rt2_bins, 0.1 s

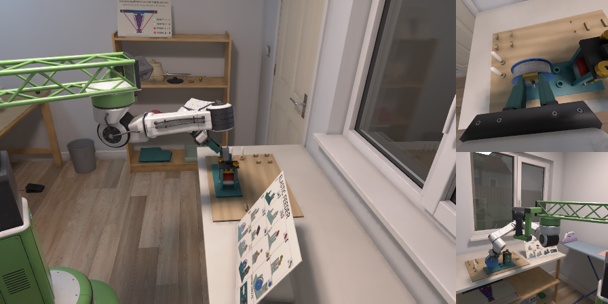R 792 78 948, 64 -30 -71, -41 -91 0, 27. Base. Camera 109 -1098 1659, 47 74 -47, 85 -52 3

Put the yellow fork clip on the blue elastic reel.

0 128 128 125 129 128 129 204 128 128 128
